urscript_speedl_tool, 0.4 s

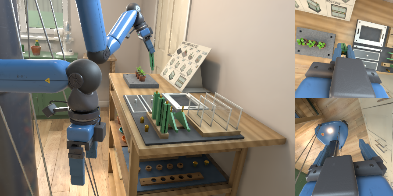R -125 348 466, 0 100 0, -5 0 -100, 94. L 34 158 1245, 48 87 12, 25 0 -97, 19. Base. Camera 393, 3 33 94, 100 -8 0

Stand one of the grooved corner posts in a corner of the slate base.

speedl(in_tool([0.000, 0.000, 0.000, 0.00, 0.00, 0.00]), a=5) # right
rq_move(0) # right
speedl(in_tool([-0.040, -0.235, -0.007, 0.00, -0.08, 0.02]), a=5) # left
rq_move(255) # left
set_base([0.000, 0.000, 0.000])
